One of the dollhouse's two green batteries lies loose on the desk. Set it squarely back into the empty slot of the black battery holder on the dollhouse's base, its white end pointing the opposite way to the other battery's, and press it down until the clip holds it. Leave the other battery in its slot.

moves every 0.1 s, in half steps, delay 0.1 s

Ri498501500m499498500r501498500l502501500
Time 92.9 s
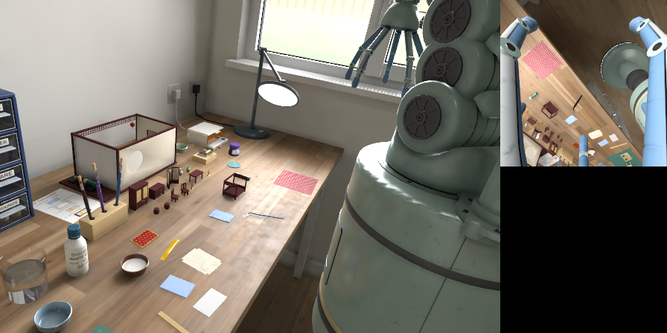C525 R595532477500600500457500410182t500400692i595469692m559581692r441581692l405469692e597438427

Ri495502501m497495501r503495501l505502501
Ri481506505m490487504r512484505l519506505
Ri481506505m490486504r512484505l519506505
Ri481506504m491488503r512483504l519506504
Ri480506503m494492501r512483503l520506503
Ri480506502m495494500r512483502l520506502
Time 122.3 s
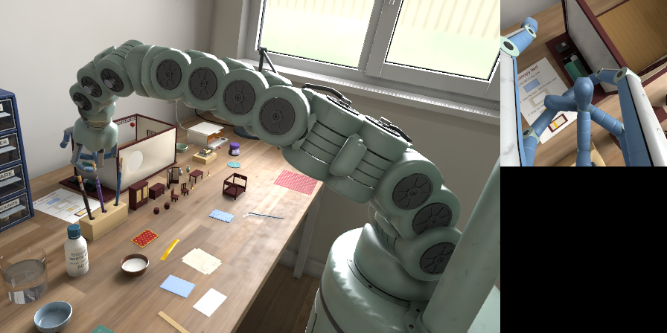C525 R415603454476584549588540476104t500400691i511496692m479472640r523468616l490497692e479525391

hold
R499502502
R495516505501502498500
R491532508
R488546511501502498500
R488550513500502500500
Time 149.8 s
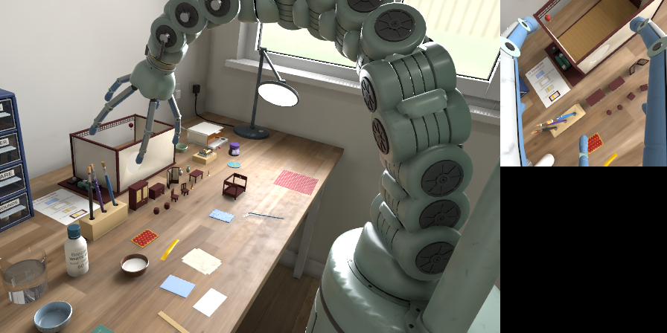C525 R442571451463585538576551460182t500400691i596469691m559582691r441581691l404469691e518490405

hold
hold
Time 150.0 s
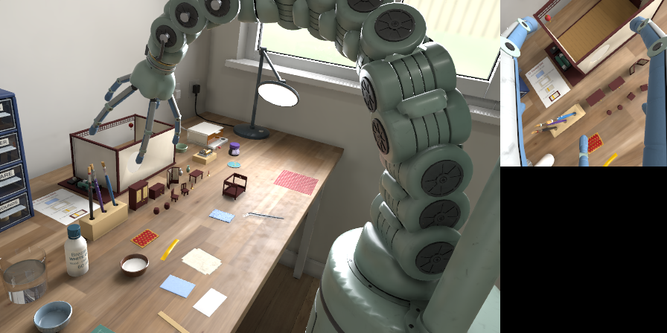C525 R442571451463585538576551460182t500400691i596469691m559582691r441581691l404469691e518490405

done
